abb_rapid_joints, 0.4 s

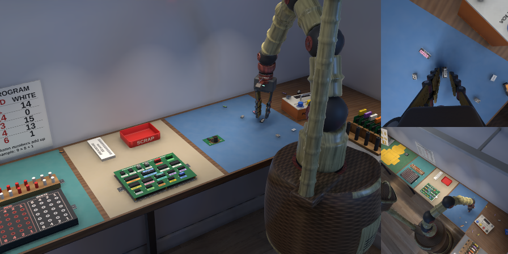R joints 35 20 35 90 0 35 38, 488 -322 45, 0 0 -100, -96 -28 0, 27. Torso joints 248. Base. Camera -520 1213 990, 60 -63 -49, -73 -69 -1
MoveAbsJ [35.3,19.7,34.6,90.2,0.4,35.1,38.2], vmax, fine, tool0;
g_MoveTo 26.7;
Set_torso [248.4];
Set_base [0.0,0.0,0.0];

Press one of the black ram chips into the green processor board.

MoveAbsJ [35.3,21.3,35.4,89.5,0.4,33.5,37.7], vmax, fine, tool0;
